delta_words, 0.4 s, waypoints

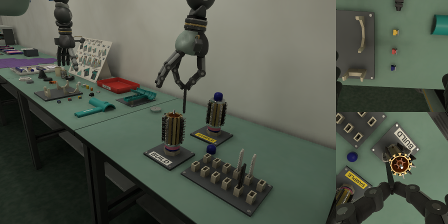R 58 164 624, -10 99 -2, -99 -10 -12, 0, tips 0 -9 145, 23 78 145, 0 7 147, -23 78 145. L -489 221 1118, 0 100 0, 71 0 -70, 126, tips 0 76 145, 23 -74 147, 0 -74 147, -23 -74 147. Base. Camera 404, 2 38 93, 100 -4 0

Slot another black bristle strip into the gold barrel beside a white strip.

R left 22 away 32 cw 17t500507497i500500500m500490495r500500500 L right 0 B500500500
